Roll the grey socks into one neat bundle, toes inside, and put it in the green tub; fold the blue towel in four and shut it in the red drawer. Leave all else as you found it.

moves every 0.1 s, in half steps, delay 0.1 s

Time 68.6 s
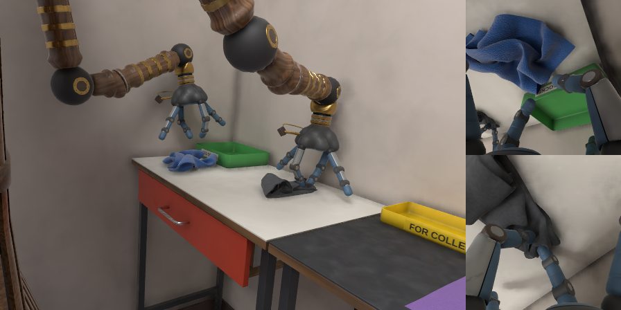C511 R565570514493600496584508554006t500471676i646500658m500496675r355500659e508480435 L471548575524597496430520568046t500533679i646500658m500467679r355500659e390510500

Rt500516492i492500506r508500506
Ri492500506r508500506
Ri492500505r508500505
Ri492500505r508500505
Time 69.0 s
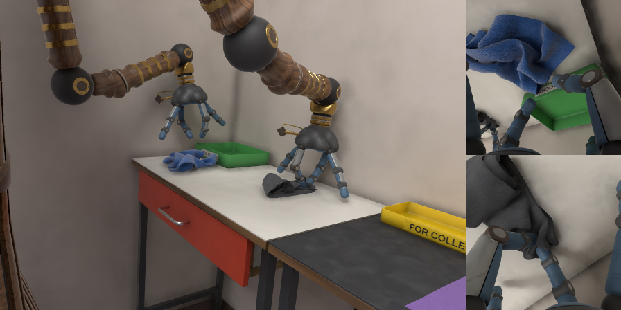C511 R565570514493600495584508554001t500474675i636500665m500495674r365500666e508480435 L471548575524597496430520568046t500533679i646500658m500467679r355500659e390510500

Ri492500505r508500505
Ri492500505r508500505
Ri492500505r509500505
Ri491500504
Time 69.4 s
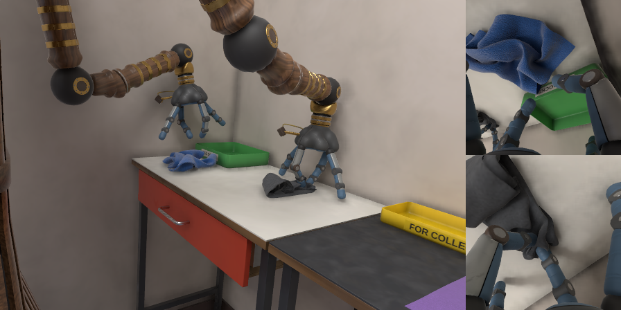C511 R565570514493600495584508554001t500474675i626500672m500495674r375500673e508480435 L471548575524597496430520568046t500533679i646500658m500467679r355500659e390510500

Ri492500504r505500502
Rr504500502
hold
Rr502500501
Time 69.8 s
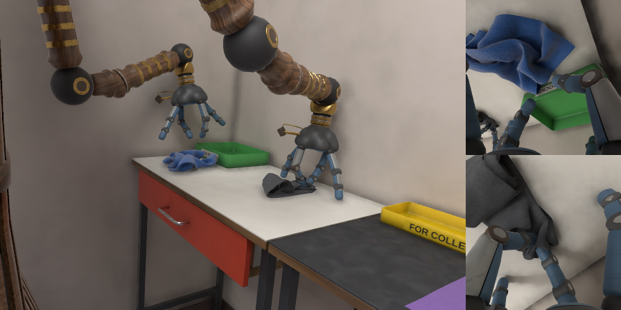C511 R565570514493600495584508554001t500474675i617500676m500495674r382500676e508480435 L471548575524597496430520568046t500533679i646500658m500467679r355500659e390510500

hold
hold
R495494493e502504489
R489474491502500496500e496518473
R482458486506500491500
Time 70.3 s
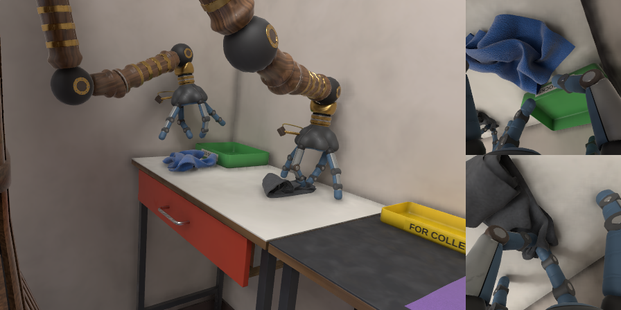C511 R565569514493600496584508554001t500474675i616500677m500495674r384500677e508481434 L471548575524597496430520568046t500533679i646500658m500467679r355500659e390510500

R474452481511500485500m500477482
R467454477513500481500
R458454471512498479500m500476481
R448456465512498479500m500476481
